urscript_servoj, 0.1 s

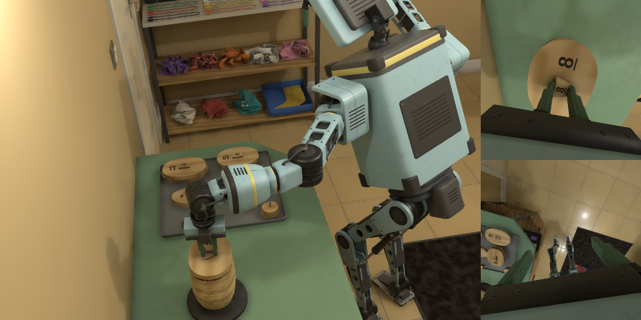R joints 140 19 -77 75 -73 114 -118, 513 -102 462, 0 0 -100, 0 -100 0, 110. L joints 108 127 -86 58 96 -91 -104, -25 832 223, 0 -1 -100, -58 -82 1, 25. Torso joints 409. Base. Camera -1004 1352 1395, 66 -44 -61, -60 -79 -8
servoj([2.4367, 0.3303, -1.3475, 1.3030, -1.2668, 1.9978, -2.0600]) # right
rq_move(0) # right
servoj([1.8897, 2.2107, -1.5056, 1.0150, 1.6692, -1.5816, -1.8071]) # left
rq_move(196) # left
set_torso([0.409])
set_base([0.000, 0.000, 0.0000])

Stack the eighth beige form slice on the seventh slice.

servoj([1.9009, 2.2105, -1.5226, 1.0174, 1.6674, -1.5705, -1.8062]) # left
rq_move(255) # left
